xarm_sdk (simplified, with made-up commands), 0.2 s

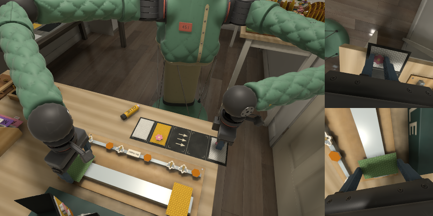R 837 -399 38, 0 0 -100, 96 -29 0, 89. L 728 59 17, 1 0 -100, 96 -28 1, 24. Camera 1097 -152 585, -68 0 -73, -2 100 3
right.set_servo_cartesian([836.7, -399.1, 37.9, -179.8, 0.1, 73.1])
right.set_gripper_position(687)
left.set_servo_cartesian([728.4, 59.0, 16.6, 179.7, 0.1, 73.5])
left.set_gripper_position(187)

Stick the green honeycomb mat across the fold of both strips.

right.set_servo_cartesian([836.5, -398.6, 45.5, -179.9, 0.0, 73.1])
right.set_gripper_position(605)
left.set_servo_cartesian([727.9, 59.7, 20.4, 179.8, 0.0, 73.5])
left.set_gripper_position(104)
